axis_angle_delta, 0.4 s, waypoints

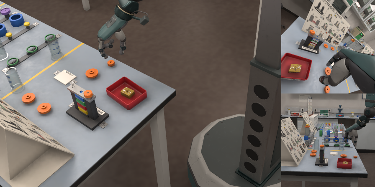R 287 461 989, 0 0 -100, 47 88 0, 24, tips 15 20 124, 15 74 125, 6 43 75. Base. Camera -610 1089 1826, 56 -45 -69, -70 -71 -10

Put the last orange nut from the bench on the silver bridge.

position: 8.5 -4.3 -5.2; rotation: 0.01 -0.03 -1.00 10.3; thumb: 0.0 -0.1 0.0; index: 0.0 0.0 0.0; middle: 0.0 0.1 0.0
base: 0.0 0.0 0.0
